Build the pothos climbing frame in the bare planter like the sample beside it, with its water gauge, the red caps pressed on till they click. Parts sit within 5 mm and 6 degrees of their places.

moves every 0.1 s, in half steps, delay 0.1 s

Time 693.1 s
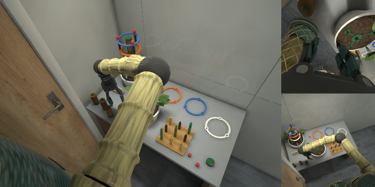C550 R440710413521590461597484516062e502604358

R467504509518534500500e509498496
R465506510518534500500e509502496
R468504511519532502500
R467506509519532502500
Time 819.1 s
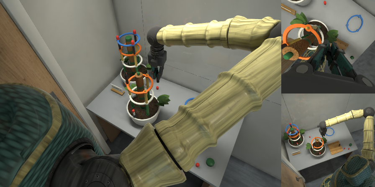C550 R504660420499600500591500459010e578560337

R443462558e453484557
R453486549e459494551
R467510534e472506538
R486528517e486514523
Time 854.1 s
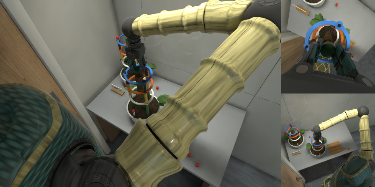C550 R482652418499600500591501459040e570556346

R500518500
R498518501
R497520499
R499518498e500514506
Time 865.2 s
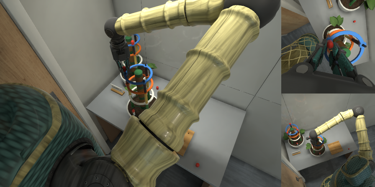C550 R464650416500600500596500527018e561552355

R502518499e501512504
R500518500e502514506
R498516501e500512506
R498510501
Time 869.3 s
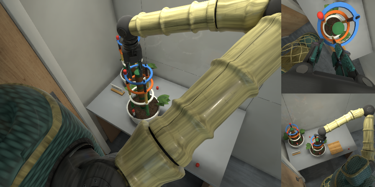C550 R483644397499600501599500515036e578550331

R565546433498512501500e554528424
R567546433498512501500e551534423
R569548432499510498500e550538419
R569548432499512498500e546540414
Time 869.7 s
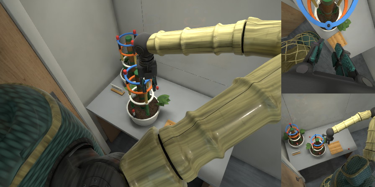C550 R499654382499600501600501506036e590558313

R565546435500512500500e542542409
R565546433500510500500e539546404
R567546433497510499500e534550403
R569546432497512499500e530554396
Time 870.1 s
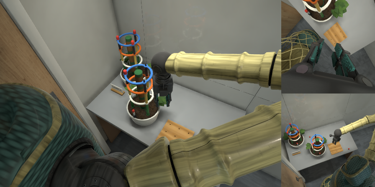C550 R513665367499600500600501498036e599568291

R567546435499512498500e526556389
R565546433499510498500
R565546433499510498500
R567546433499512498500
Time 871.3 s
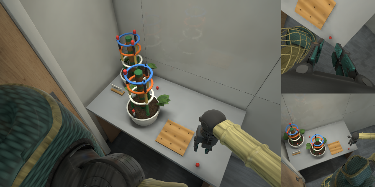C550 R554705328499600501596501472036e596607222

R513602488499510498500
R505604494499512498500
R500600500500512500500
R498592501500510500500
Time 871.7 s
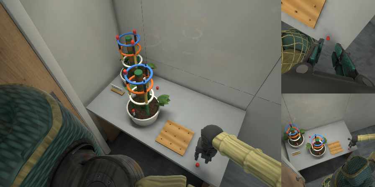C550 R556728326500600500593500463036e601601239

R498582501500508500500
R498566501502506499500
R500544500502504499500e502514533
R500520500e501514508
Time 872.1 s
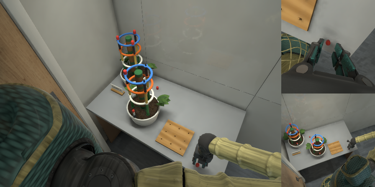C550 R556743326500600500591500459036e604601255

R498506501
hold
R500498500
R499498498
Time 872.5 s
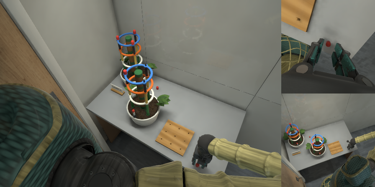C550 R556744326500600500591500459036e604602256

hold
hold
R500518500
R500538500
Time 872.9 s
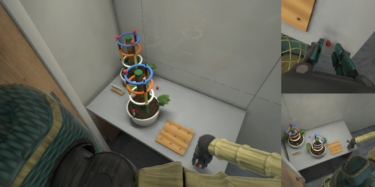C550 R556746326500600500591500459036e604602257

R498544501
R500542500
R500532500
R498522501
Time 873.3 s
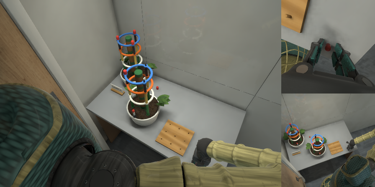C550 R556755326500600500591500459036e605605266

R498512501
hold
hold
hold
hold
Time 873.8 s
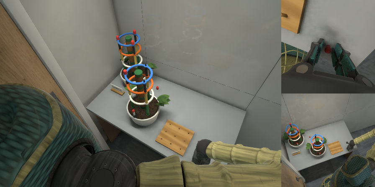C550 R556757326500600500591500459036e604606268

R498498501
hold
hold
R498498501500500500464
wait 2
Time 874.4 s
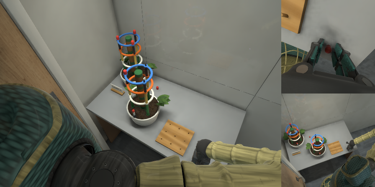C550 R556756326500600500591500459022e605605268

R500500500
hold
hold
R500494500
R500468500
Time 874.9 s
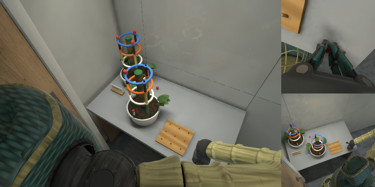C550 R556756326500600500591500459015e604605267

R498440501
R497416499e495476420
R498402501e490486402
R495394506e487492399
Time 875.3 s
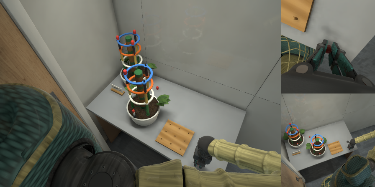C550 R556741326500600501591501459015e603601249

R491398511e483502415
R484400522
R479406534
R473410546
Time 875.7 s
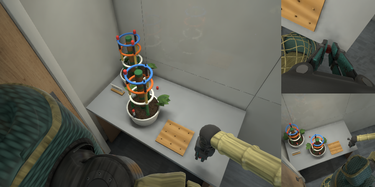C550 R554719330500600501591501459015e601601237

R465416555
R461424563
R459430570
R456438573
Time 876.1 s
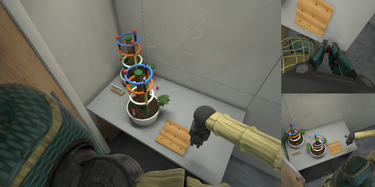C550 R546701342500600500591500459015e603592251

R454440573
R452442574
R453442576e494452599
R455442575e489454592
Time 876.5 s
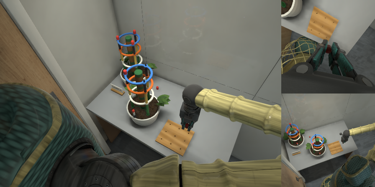C550 R536688358500600500591500459015e603580274

R455442575e484454589
R455440575e478454589
R454444573e476456583
R455442575e473456580
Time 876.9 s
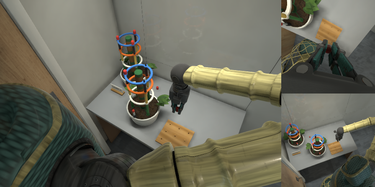C550 R526675375500600500591500459015e599569294

R455442575e470458577
R455442575e465460576
R456444573e465462570
R456442573e462464567
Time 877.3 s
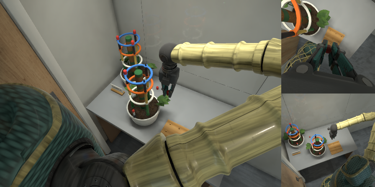C550 R516662392500600500591500459015e591560311

R454440573e460466565
R453442576e458468566
R455444575e459470561
R454446573e456472560
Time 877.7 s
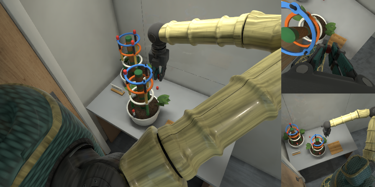C550 R506649408500600500591500459015e582552326

R454446573e450474562
R455456575e450480562
R455472575e451490564
R462508560e461506556
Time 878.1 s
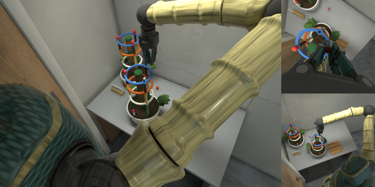C550 R496639425500600499591500459015e571548340

R477540539e476518543
R491548518e490522526
R497542503e500520513
R502522499
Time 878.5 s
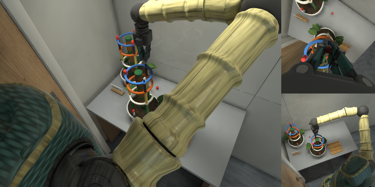C550 R491646433500600500591500459015e567552347

R500506500
hold
hold
R499500498
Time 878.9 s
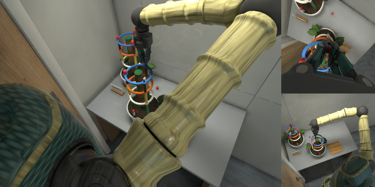C550 R491648433500600500591500459015e568553347

hold
R499500498
hold
R499500498
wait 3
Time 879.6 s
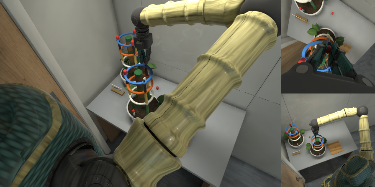C550 R491648432499600500591501459015e568553347

R498508501
R498516501
R500520500
R500518500
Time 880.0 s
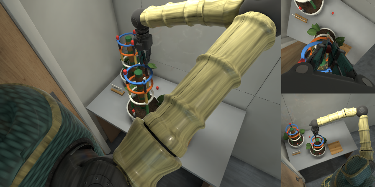C550 R491651432499600500591500459015e567554348

R500518500
R500516500
R498508501
hold
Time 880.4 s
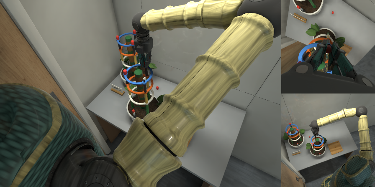C550 R491654432499600500591501459015e567554349

hold
R500512500e503514503
R500522500
R499528498
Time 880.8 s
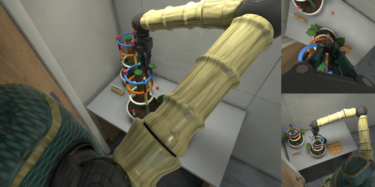C550 R491654432500600501591501459015e568556349

R500532500
R500534500
R502532499
R502516499
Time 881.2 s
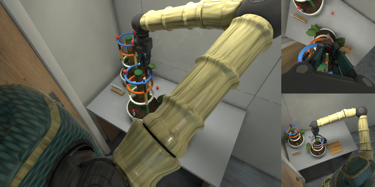C550 R491654433500600501591501459015e567555349

R502502499
R500494500
R499492498e502502499
R497492499
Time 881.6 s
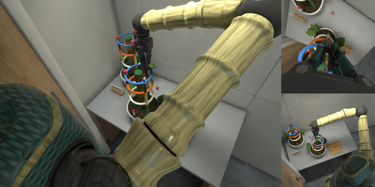C550 R491654433500600500591500459015e568555348

hold
R500498500
hold
hold
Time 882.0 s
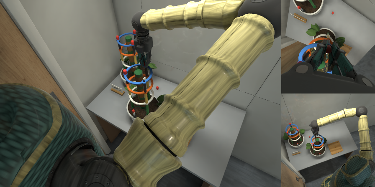C550 R491653432500600500591500459015e568555348

hold
hold
hold
R498498501
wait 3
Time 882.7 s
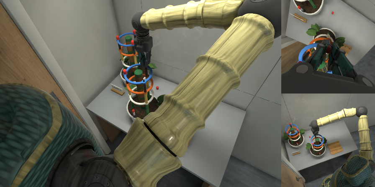C550 R491653432500600500591500459015e568555348

R500504500
R500508500
hold
R498502501
hold
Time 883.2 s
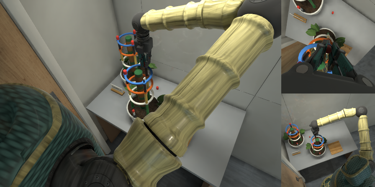C550 R491654433499600500591500459015e568555349

hold
R500500500500500500521
hold
hold
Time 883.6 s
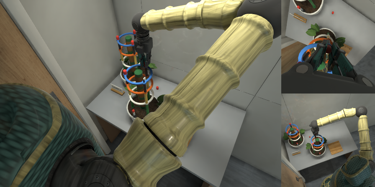C550 R491654433499600500591501459027e568555349

hold
R498494501
R501476502
R502464508500496500500
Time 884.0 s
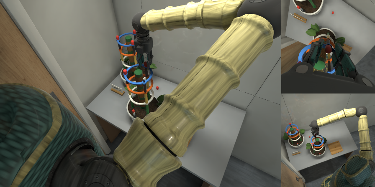C550 R491653433499600500591501459036e567554348

R512494532500492500500e495512512
R523542553500488500500e493544532
R529574566498484501500e489554539
R531582570500482500500e484556543
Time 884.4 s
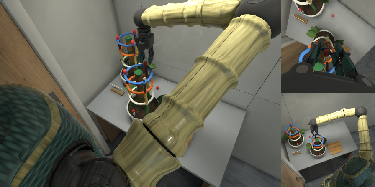C550 R495656441499600500594501466036e566560353

R529582566502482499500e484560541
R527582565502482499500e480562542
R527586565502482499500e477564541
R528588562501482497500e475564539
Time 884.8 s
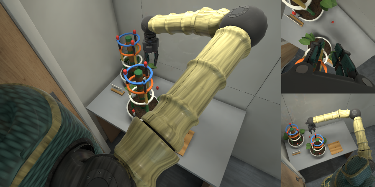C550 R501674456499600499598501479036e561574363

R526592555501482497500e474568538
R520594550502482499500e475572533
R517598541502484499500e476572529
R513604534502482499500e474570525
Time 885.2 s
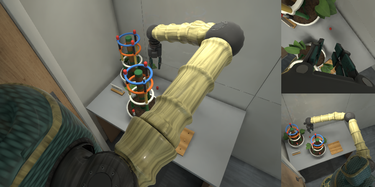C550 R507694468499600498600501492036e555590371

R510606524504482499500e478570522
R505610515504482499500e476572518
R502610506502482499500e476574516
R501608502502482499500e476570512
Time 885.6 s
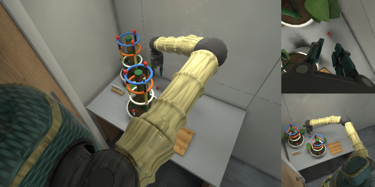C550 R509718472499600499600501506036e550606375

R500604500502484499500e476568510
R499590498502486499500e479562507
R497570499502490499500e482550504
R499550498
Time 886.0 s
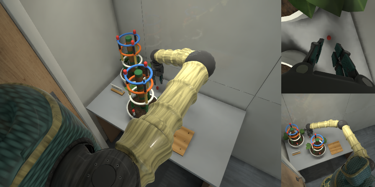C550 R509739472499600499598501517036e545620377

R500526500502498499500
hold
hold
R497498499
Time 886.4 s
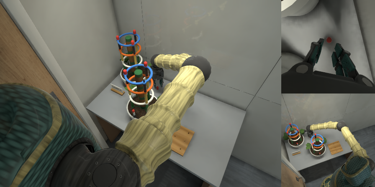C550 R509744472499600500598501519036e544622377

R497502499
R500518500
R500536500
R498546501
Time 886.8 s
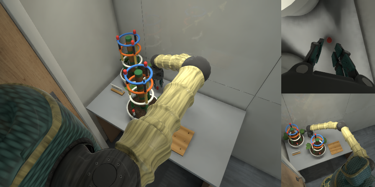C550 R509747472499600500598501519036e542625377

R500544500
R500534500e487528500
R499524498e493524498
R500512500
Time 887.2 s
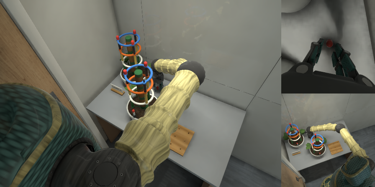C550 R509756472499600500598501519036e539631377

hold
hold
hold
R499498498500500500464
